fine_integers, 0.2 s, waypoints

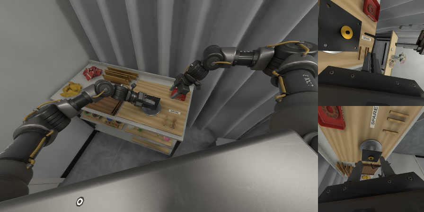R 526 -195 211, 18 46 -87, -98 16 -12, 50. L 511 -63 165, -9 -80 -59, -39 -52 76, 4. Head -13 56. Camera 120 -16 716, 54 -13 -83, -23 -97 0
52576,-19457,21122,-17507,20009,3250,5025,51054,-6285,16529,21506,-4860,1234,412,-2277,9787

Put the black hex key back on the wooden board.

52568,-19454,21125,-17503,20007,3249,5025,49434,-7664,15814,21926,-8170,3584,0,-2259,9780
